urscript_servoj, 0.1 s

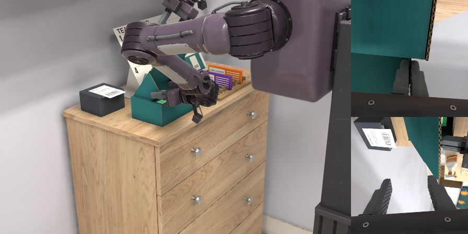R joints 105 50 -93 102 -61 9 60, 576 -110 1247, 36 45 -82, -93 11 -35, 52. L joints 80 5 -126 91 -5 -88 133, 568 -43 1054, 97 4 -22, -5 100 -2, 2. Torso joints 888. Base. Camera -451 1144 1647, 57 -72 -40, -79 -61 -2
servoj([1.8369, 0.8705, -1.6210, 1.7830, -1.0599, 0.1582, 1.0388]) # right
rq_move(134) # right
servoj([1.3904, 0.0865, -2.2010, 1.5906, -0.0831, -1.5293, 2.3133]) # left
rq_move(249) # left
set_torso([0.888])
set_base([0.000, 0.000, 0.0000])

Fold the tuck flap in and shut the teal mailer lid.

servoj([1.8065, 0.7355, -1.6848, 1.6015, -1.0735, 0.2488, 0.8968]) # right
servoj([1.3846, 0.0902, -2.1916, 1.5898, -0.0869, -1.5243, 2.3071]) # left
rq_move(247) # left
set_base([0.000, 0.000, -0.0002])
